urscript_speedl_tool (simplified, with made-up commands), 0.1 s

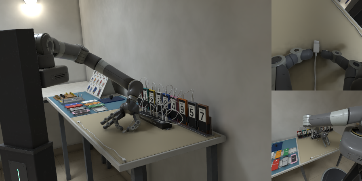R -99 527 1556, -26 74 -63, -96 -14 23, 18, tips 0 -22 158, 30 124 157, 0 20 160, -30 124 157. Base. Camera 537, -1 19 98, 100 7 0

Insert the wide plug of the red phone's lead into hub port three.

speedl(in_tool([-0.003, -0.005, 0.003, 0.00, 0.00, 0.00]), a=5)
rq_move(224)
set_thumb([0.000, 0.000, 0.000])
set_index([0.000, 0.000, 0.000])
set_middle([0.000, 0.000, 0.000])
set_ring([0.000, 0.000, 0.000])
set_base([0.000, 0.000, 0.00])
